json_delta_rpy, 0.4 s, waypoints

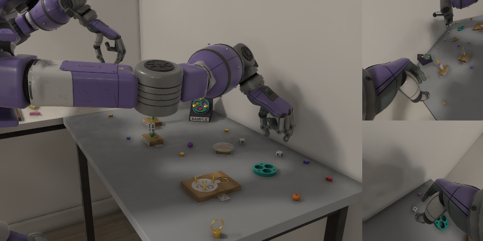R 730 -279 865, 16 7 -98, 39 -92 0, 23, tips 15 21 124, 15 73 126, 6 43 74, -10 40 66. L 449 235 1002, 0 0 -100, -92 39 0, 31, tips 15 -24 124, 24 -70 125, 7 -70 126, -10 -40 66. Base. Camera 98 -922 1214, 45 83 -34, 88 -47 0

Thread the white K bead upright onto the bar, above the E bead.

{"right": {"position": {"x": 7.9, "y": -6.4, "z": -24.9}, "rotation": {"roll": -0.2, "pitch": -0.4, "yaw": -3.0}, "thumb": {"thumb_x": 0.1, "thumb_y": 0.1, "thumb_z": 0.0}, "index": {"index_x": -0.1, "index_y": -0.3, "index_z": 0.0}, "middle": {"middle_x": -0.4, "middle_y": 0.1, "middle_z": 0.2}, "ring": {"ring_x": 0.0, "ring_y": 0.0, "ring_z": 0.1}}, "left": {"position": {"x": 0.1, "y": 0.1, "z": -0.1}, "rotation": {"roll": -0.1, "pitch": 0.0, "yaw": 0.0}, "thumb": {"thumb_x": 0.0, "thumb_y": 0.7, "thumb_z": 0.2}, "index": {"index_x": -0.2, "index_y": 0.0, "index_z": -0.1}, "middle": {"middle_x": 0.0, "middle_y": -0.1, "middle_z": 0.0}, "ring": {"ring_x": 0.0, "ring_y": 0.0, "ring_z": 0.1}}}
